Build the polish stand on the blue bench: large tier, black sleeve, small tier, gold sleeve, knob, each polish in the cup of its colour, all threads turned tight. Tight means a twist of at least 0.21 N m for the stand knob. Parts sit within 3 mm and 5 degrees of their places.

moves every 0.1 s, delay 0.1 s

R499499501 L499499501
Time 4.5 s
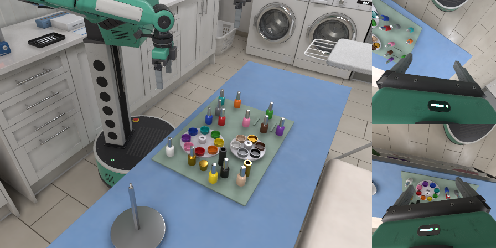C538 R481628475499600500521500598110e395544458 L556602551500600500520500598110e545558643

B501497498
B504488491
B508476482
B511464474
B514455467
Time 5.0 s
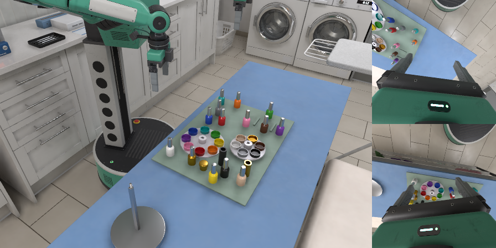C538 R477628467499600500524500597110e391544454 L555601540500600500524500597110e546558634

B517446460
B518441457
B518438454
B519437453
B518439455
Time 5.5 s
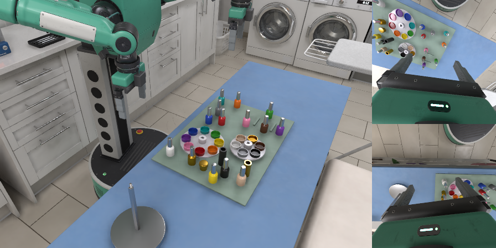C538 R457629428499600501539500592110e371544431 L544602489500600501538499592110e550558586

B517442458
B515449462
B513459469
B510470477
B506482486
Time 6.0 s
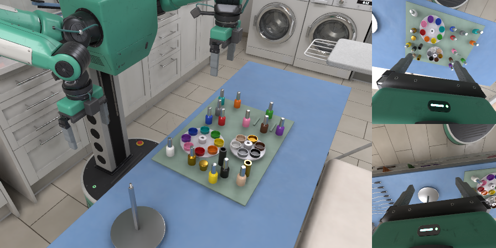C538 R433629397499600501551499586110e348544411 L528602445500600501551499586110e548558539

hold
hold
hold
hold
hold
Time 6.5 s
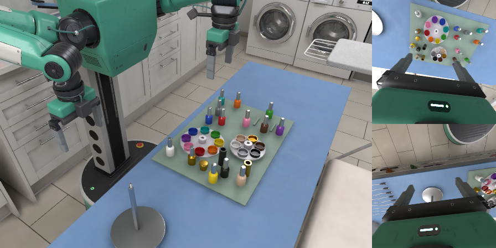C538 R431628396499600501552500585110e343543408 L527601442500600500552500585110e547558532

L499499500
hold
R499498501500501500500e499506497
R498499498501502500500e496510496
R496500495501503499500e494513497
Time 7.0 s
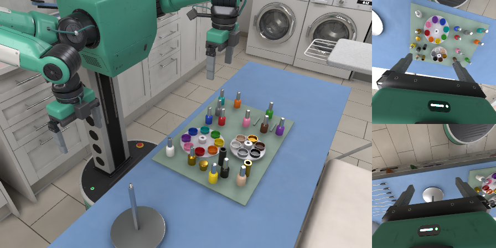C538 R431628394499600501553499585110e343544408 L526601442500600501552500585110e547558531

R496501494501503499500e493517496
R496501493502504499500e493521494
R496502493503504499500e493525493
R497503492503505499500e494528492
R498504492504505500500e496531490
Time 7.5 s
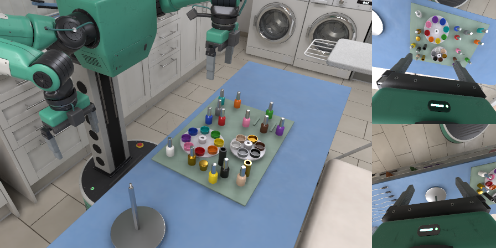C538 R429630390502600505559495581110e339553406 L526601441500600501552500585110e547557531

R499504492504504500500e498533489
R501505492504503500500e501534488
R503506493504502501500e504535486
R505506493505502502500e509534484
R508505493504501502500e512531484
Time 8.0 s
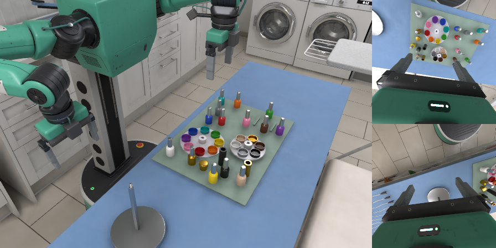C538 R429633385502599513564489576110e338570401 L526601441500600501552500585110e547558531

R510504494504500502500e517530483
R512502495503499503500e518527483
R513500495503499504500e521523482
R514498495502498504500e524518483
R515496495501498504500
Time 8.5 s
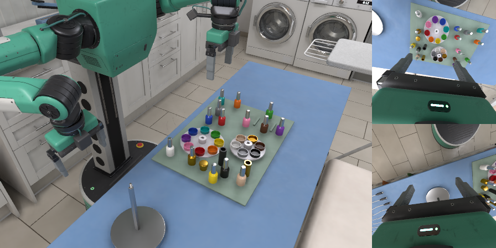C538 R435635382496598520564487576110e345584393 L526602441500600501552500585110e547558532

R515494496500498505500
R514492496499497505500e526509485
R513491496499497505500e526503487 Le499500498
R512490496498498505500e524500488
R511488495498498505500e524498490 Le498501498
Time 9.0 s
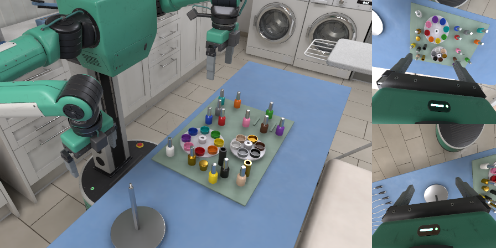C538 R443632379487597520561492579110e358589386 L526602441500600501552500585110e547557532

R510488496498498504500e521497492
R507490497498499503500e517498494
R505492499498499503500e513497496
R504493499e511497497
R502495500499499501500e507498498
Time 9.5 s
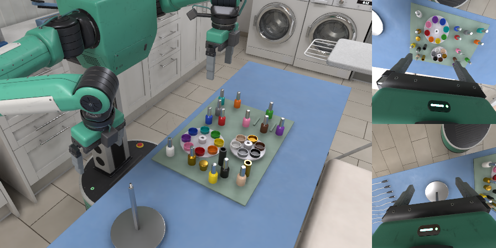C538 R447627376480597516560499580110e367587382 L526601441500600501552500585110e547557532

R501497501e504499499
hold
hold
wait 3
R499498503
hold
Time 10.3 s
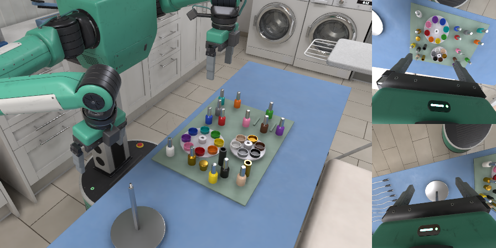C538 R448626376480597515559500581110e368587382 L526601441500600501552500585110e547557532

hold
hold
R504504496501501502500
R509511490502502504500
R517519482504503506500
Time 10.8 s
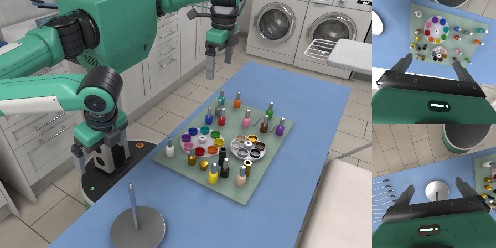C538 R449627375478596517560500580110e369587381 L526601441500600501552500585110e547557532

R522526476505503507500
R526530472506504508500
R527532471507504509500
R525533474506504508500
R520533479505503507500
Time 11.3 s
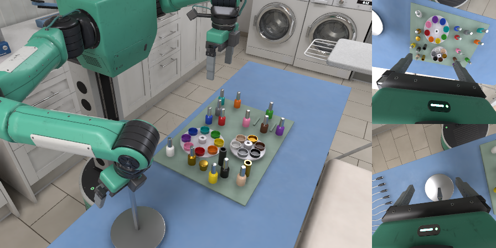C538 R461643361466589529565500576110e389590377 L526602441500600501552500585110e547557532

R511528487e531507499 L499499502
R505521495e516505500
R500509500499500500500
hold
R500499501
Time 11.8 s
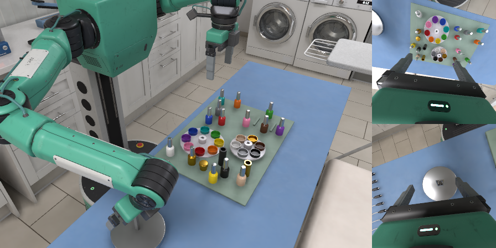C538 R465654356462586533567501575110e402594376 L526601441500600501552500585110e547557532

hold
R500499501
hold
R503498501500500500460 L500499507
R512498499500499500460 L501499515
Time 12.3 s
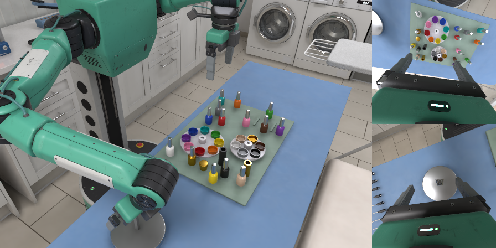C538 R466654355462586533567501575110e402594376 L526602441500600501552500585110e547557532

R525498500501498501460 L504500527
R538498503501497502463e547498505 L506501540
R544498514501496502500e550495507 L507502550
R540497528501495502500e543496507 L507501554
R532498540502495502500e532492507 L506500556
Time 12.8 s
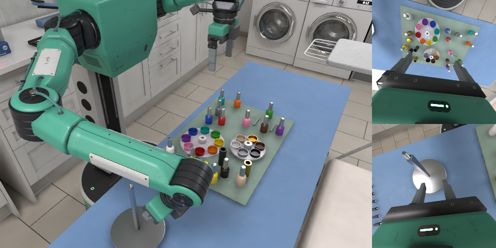C538 R482654358458585533563501578044e418593377 L529603459500600500552500585110e554558546

R523499547502496502500e522495505 L506501556
R518498551501496502500e516498504 L506501556
R515500554501496502500e516502504 L507502556
R517497554501496502500 L508501556
R516498554502497502500e522492506 L507502557500500500500
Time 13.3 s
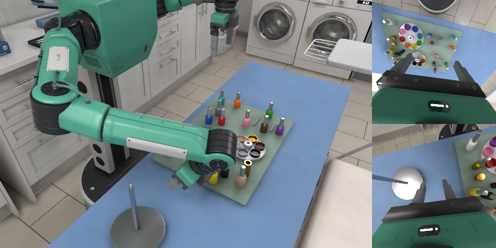C538 R494654383452582531556501583044e429591380 L533603488500600500552500585110e562560572

R516500553502497502500 L507503556
R516498552502496502500 L507501555
R515499553502496502500 L507501555e494508555
R515499552501497502500 L507502555
R515498553501497502500 L506502556
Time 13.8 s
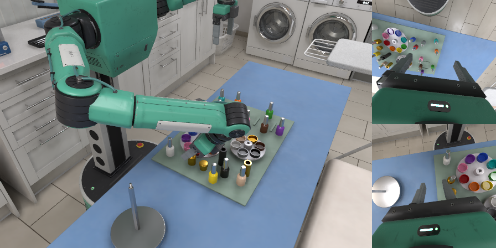C538 R503654411447579530550501586044e440590384 L537605516500600500552500585110e562564602

R516499553502496502500 L506502556
R516499552502496502500e534503519 L507501555
R515500551501496502500 L507501554
R514502550501496502500 L506502554
R513507546502497502500 L506502554
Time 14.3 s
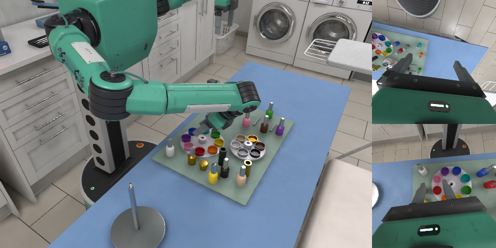C538 R512654438441576527544501590044e456591392 L541606546500600499552501585110e552572633

R510511535502497501500 L506501554
R506514521501498501500 L506501554
R501512509 L505502552
R499506502500499500500 L505501548
L504500540501500499500
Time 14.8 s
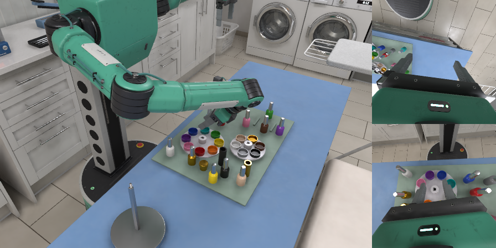C538 R516659452438574526540501592044e466597400 L545608574499600499552501585110e532582659

L503500529
L501500516
L500500506
hold
R499499500
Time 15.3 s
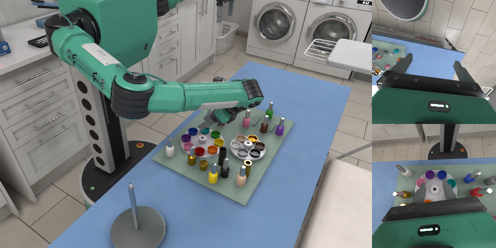C538 R516660451438574526539501592044e466597401 L546608585500600500552500585110e520586667

hold
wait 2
R498499498 L498497499
hold
R498499498
hold
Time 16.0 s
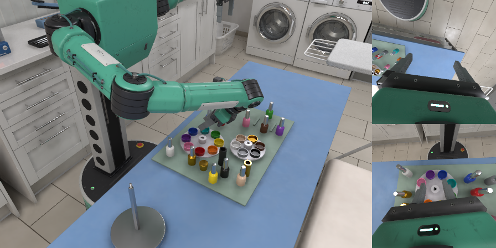C538 R516660451438574526539501592044e466597400 L546608585500600500552500585110e520586667

L498499500
R498501500
R498508499e501501501
R497518498
R497528498
R496535498
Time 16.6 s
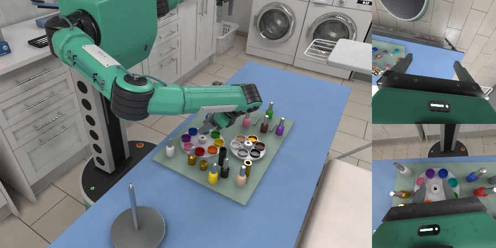C538 R515665450438574526539501592044e466598400 L546608585500600500552500585110e520587667

R497532499
R498523499
R499513500
hold
R499499500
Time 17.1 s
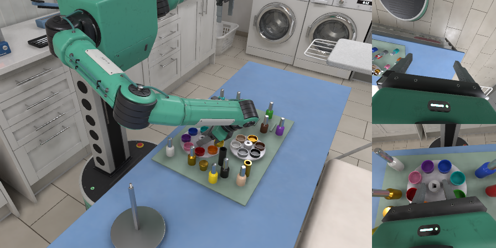C538 R514678450438574526539501592044e467606402 L546608585500600500552500585110e520587667

R499499500500500500460
R499499500500500500460
R499499500500500500466
hold
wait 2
R498490499
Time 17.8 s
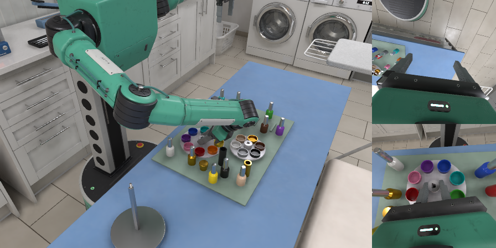C538 R515677450438574526539501592029e467606402 L546608585500600500552500585110e520587667

R498480500500501500500
R499466501500505500500e495481493
R499456502500510500500
R499451499500515499500
R496452496501518500500
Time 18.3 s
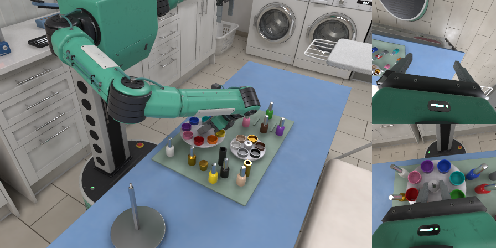C538 R515662451441574532548501587029e464599399 L546608585500600500552500585110e520586667

R493457489501519500500
R490463483501519500500e470482479
R485470475501519500500
R482475468500519500500
R479480462500519500500
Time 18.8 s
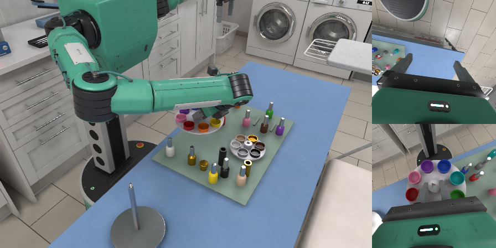C538 R510643442456574550575500566029e448589388 L546608585500600500552500585110e521587667

R477483458500519500500
R476484457501518500500e451493484
R476484457501518500500e451493487
R477485457500519500500e453494490 Le502499499
R477486457500519501500e454497493
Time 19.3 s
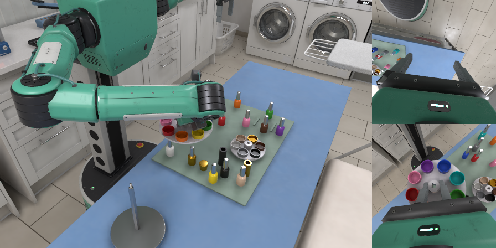C538 R499634420476574563593500536029e422586378 L546608585500600500552500585110e520586667

R477485457500518500500e457497496 Le503502498
R477483456500518500500
R477485457500519500500
R478483457500519500500
R477485457500519500500
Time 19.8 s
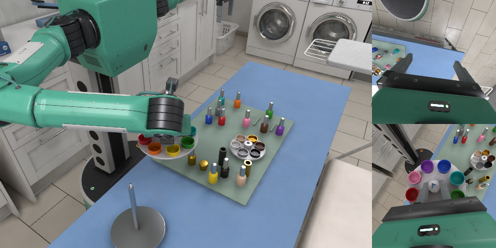C538 R487627397498574567600500502029e398584376 L546608584500600500552500585110e520587667

R477484456500518500500
R477485456500518500500e473496504
R477486456500519500500
R478489457500519500500
R479494460500519500500
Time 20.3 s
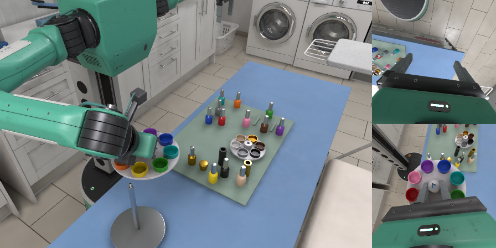C538 R475620373521574564595501468029e381584378 L546608584500600500552500585110e520587667

R483505466500517500500
R487516473500515500500
R493520485500509500500
R497518495
R499510500499501500500
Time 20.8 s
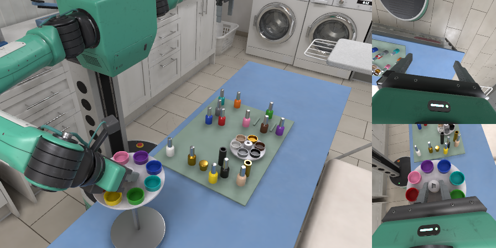C538 R469626359536574557584501446029e372586380 L546608584500600500552500585110e520587667

hold
R500498502
hold
hold
hold
hold
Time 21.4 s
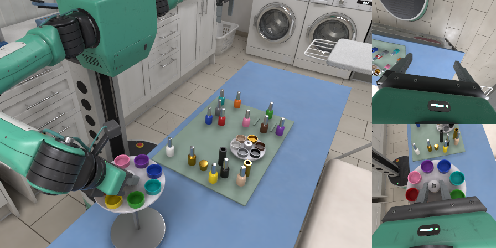C538 R469628359536575556584501445029e371586381 L546608584500600500552500585110e520587667

R500499502
hold
hold
R499498501
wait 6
R500500501
R500502502501500499500
R500503502
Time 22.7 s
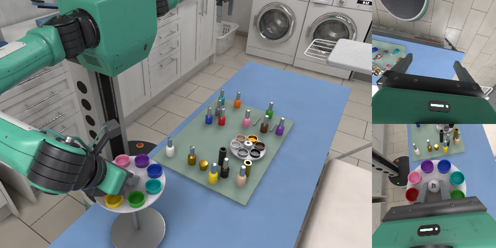C538 R469628360536575556584501445029e371586381 L546608584500600500552500585110e520587667

R499504502
R499504501
R499504501
R499504501
R499505501
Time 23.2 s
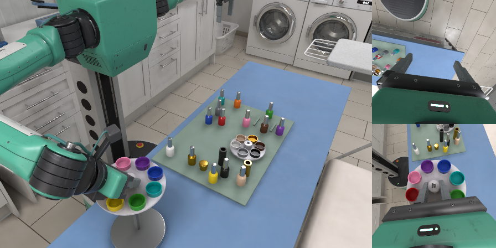C538 R469630360537574557584500445029e371587381 L546608584500600500552500585110e520587667

R499504501
R500504501
R500504501
hold
hold
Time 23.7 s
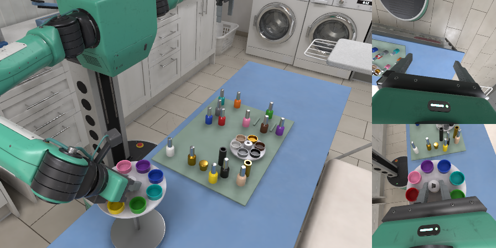C538 R469633360537574557584500445029e371588381 L546608584500600500552500585110e520587667

hold
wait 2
R499506502
R499515501
R499527501
R499535501
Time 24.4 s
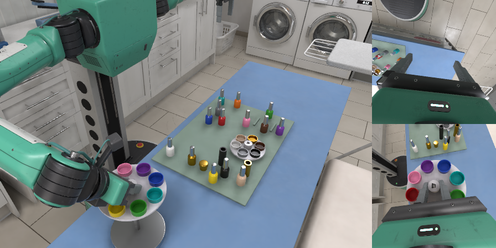C538 R469636360537574557584500445029e371588380 L546608584500600500552500585110e520587667

R499538501e507504497
R499539501e509504497
R499538501
R500539501
R500537501
